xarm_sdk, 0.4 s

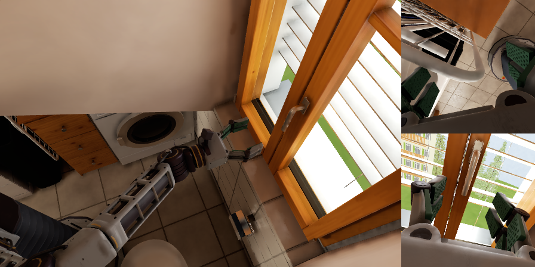R 617 -758 1408, 72 -70 -1, -70 -72 1, 76. L 545 440 1139, 0 0 -100, 0 -100 0, 112. Camera 211 -797 2160, 42 20 -88, 40 -92 -2
right.set_servo_cartesian([617.2, -758.3, 1407.7, 152.0, -89.4, -16.3])
right.set_gripper_position(576)
left.set_servo_cartesian([544.6, 439.8, 1138.9, 180.0, 0.2, 0.0])
left.set_gripper_position(850)

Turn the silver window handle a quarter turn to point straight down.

finish()
